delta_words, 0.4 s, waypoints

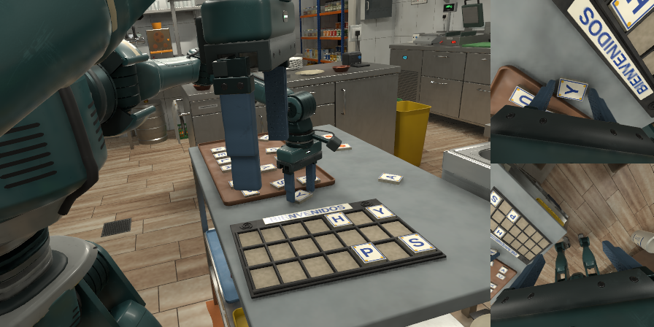R 8 102 302, 0 100 0, -28 0 -96, 110. L 99 384 780, -1 100 0, -74 -1 -67, 64. Base. Camera 404, -3 36 93, 100 9 0

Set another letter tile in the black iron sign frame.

R right 0 L down 4 tipaway 0 B500500500
